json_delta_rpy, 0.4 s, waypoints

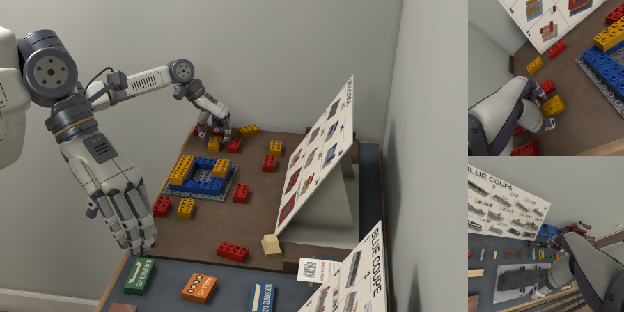R 621 -65 1223, 0 0 -100, 100 0 0, 96, tips 15 -12 123, 21 106 124, 4 106 125, -13 107 122, -28 104 102. L 94 757 893, 0 0 -100, -85 -52 0, 25, tips 15 -19 124, 15 -74 125, 7 -44 74, -10 -40 66, -21 -39 59. Base. Camera 1239 -588 1742, -56 70 -45, 77 63 2

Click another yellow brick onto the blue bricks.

{"right": {"position": {"x": 0.0, "y": 0.0, "z": -0.1}}, "left": {"position": {"x": -0.2, "y": 0.3, "z": -3.8}, "grip": 0.02, "thumb": {"thumb_x": 0.4, "thumb_y": -10.7, "thumb_z": -1.5}, "index": {"index_x": 0.3, "index_y": 11.6, "index_z": -1.5}, "middle": {"middle_x": -1.0, "middle_y": 0.0, "middle_z": 0.0}, "ring": {"ring_x": 0.0, "ring_y": -1.0, "ring_z": 0.0}, "little": {"little_x": 0.0, "little_y": -1.0, "little_z": -0.5}}, "base": {"forward": -0.1, "left": 0.0, "turn_left": 0.0}}
